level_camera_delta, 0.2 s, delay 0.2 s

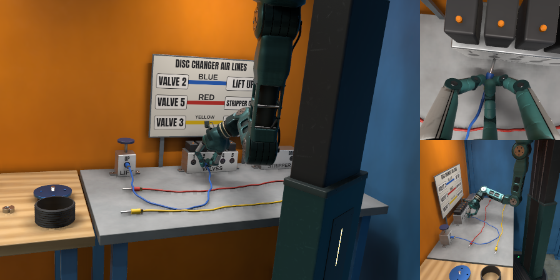R 31 456 1463, -19 92 35, 98 20 0, 10, tips 0 -18 152, 10 6 151, 10 -6 134. Base. Camera 1356, 2 24 97, 100 -8 0

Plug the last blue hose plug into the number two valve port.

R497499506500500500490t500509496i487493492m500500500 B500500500
